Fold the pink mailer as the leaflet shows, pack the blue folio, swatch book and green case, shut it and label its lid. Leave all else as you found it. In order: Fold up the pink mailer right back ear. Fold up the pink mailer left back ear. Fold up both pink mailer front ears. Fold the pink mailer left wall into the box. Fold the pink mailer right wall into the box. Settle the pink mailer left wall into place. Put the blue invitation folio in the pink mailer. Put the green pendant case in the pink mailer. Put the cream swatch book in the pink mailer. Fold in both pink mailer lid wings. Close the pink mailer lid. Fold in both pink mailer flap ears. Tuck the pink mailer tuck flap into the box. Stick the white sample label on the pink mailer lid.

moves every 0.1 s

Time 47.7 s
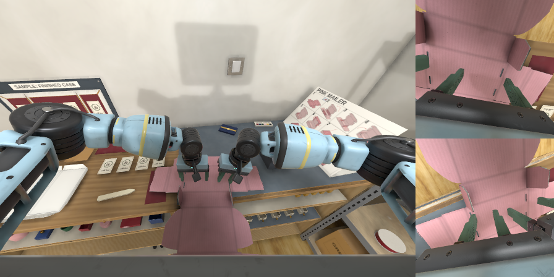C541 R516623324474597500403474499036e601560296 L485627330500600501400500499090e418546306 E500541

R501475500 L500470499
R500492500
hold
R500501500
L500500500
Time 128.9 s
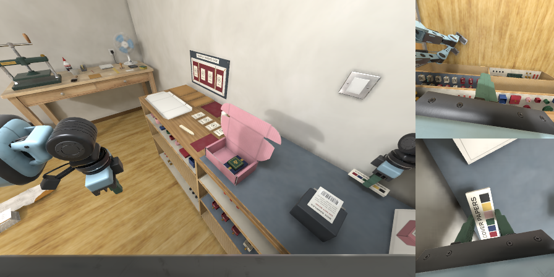C541 R667631325500600500414500450044e638557255 L429603302500600500450500587000e363544264 E500541

R500496500
R499478500
R496461500
R484459498e507483488
R469468496499499500500
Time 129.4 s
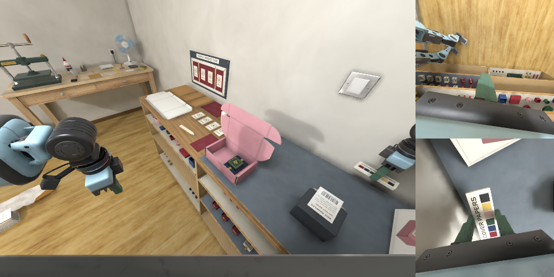C541 R662617324500600501414501450044e640552252 L429603302500600500450500587000e363544264 E500541

R458480495
R452489495
R450494495
R449495495
R449494495
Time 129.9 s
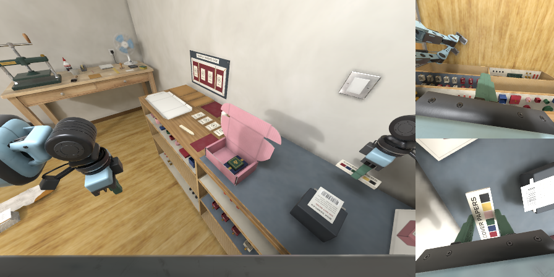C541 R636611322501600500414501449044e643550245 L429603302500600500450500587000e363544264 E500541

R449494495
R449495495
R449495495
R449494495e496497512
R449494495
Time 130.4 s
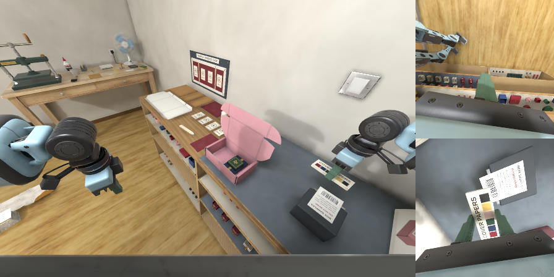C541 R609608319500600501414501449044e642550248 L429603303500600500450500587000e363544265 E500541

R450494496
R449496495
R449494495
R449494495
R449494495e485497530
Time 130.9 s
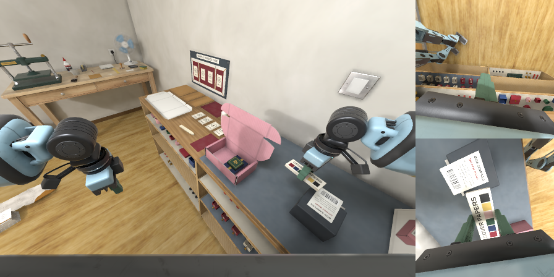C541 R582605317500600500414500449044e637550260 L429603303500600500450500587000e363544265 E500541

R453495495
R471496497
hold
hold
R501500500
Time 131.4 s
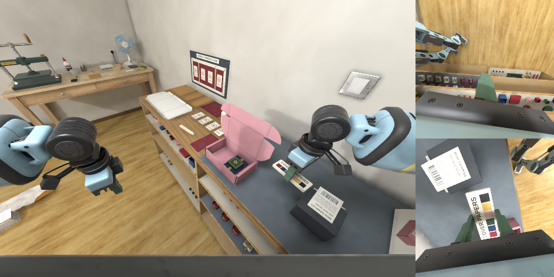C541 R571604315500600500414500449044e633549268 L429603302500600500450500587000e363544264 E500541

hold
B501502498
B502505493
B503508487
B505512482
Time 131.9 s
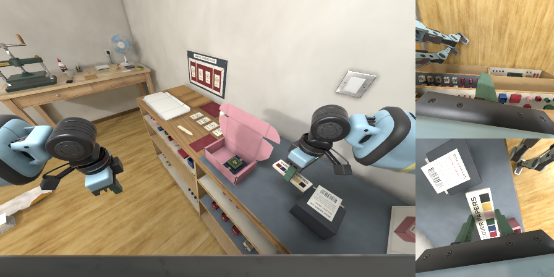C541 R571604315500600500414500449044e633549269 L429603302500600500450500587000e363544263 E500541

B507516477
B508519473
B509522468
B510525464
B512528460
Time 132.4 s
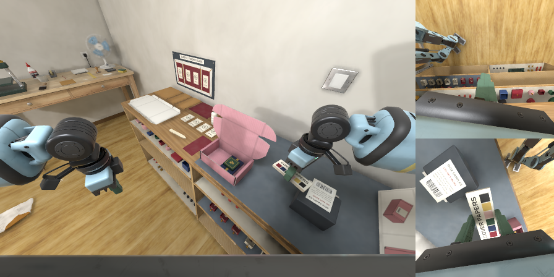C541 R571604315500600500414500449044e633549269 L429603302500600500450500587000e364544262 E500541

B513530457
B514532453
B515533450
B516535448
B516536447
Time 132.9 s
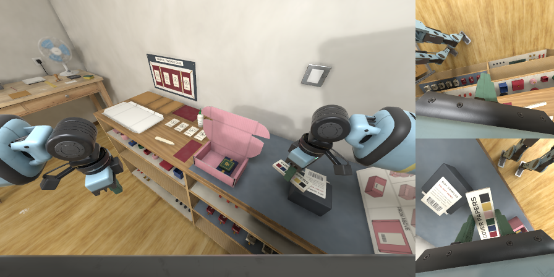C541 R571604315500600500414500449044e634549270 L429603302500600500450500587000e364544261 E500541

B517537445
B517538444
B517539443
B517539444
B517538444
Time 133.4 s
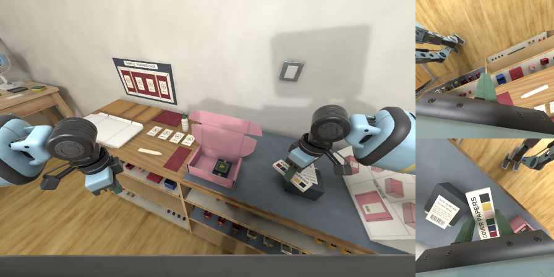C540 R571604315500600500414500449044e634549270 L429603302500600500450500587000e364544261 E500541

B517537445
B516536447
B516535449
B515533451
B514531454
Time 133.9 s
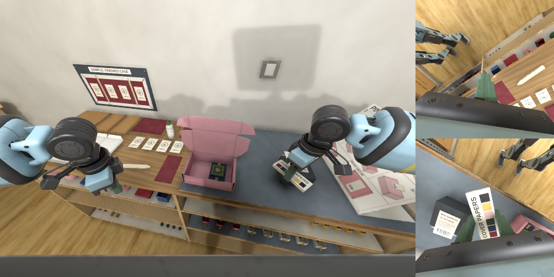C541 R571604315500600500414500449044e634549269 L429603302500600500450500587000e364544261 E500541

B512529457
B511527461
B510524465
B509521469
B507517474
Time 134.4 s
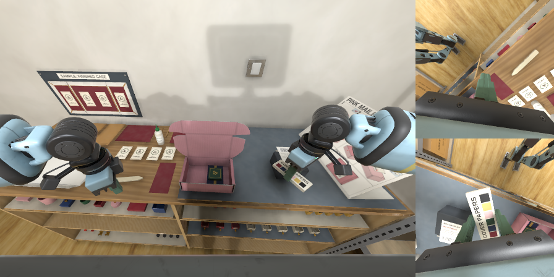C541 R572604315500600500414500449044e634549269 L429603302500600500450500587000e364544263 E500541

B506514479
B505511484
B503508489
B501504494
hold
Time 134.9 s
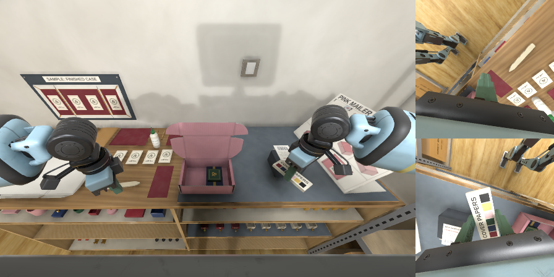C541 R572604315500600500414500449044e633549268 L429603302500600500450500587000e363544264 E500541

hold
hold
hold
hold
R477502503
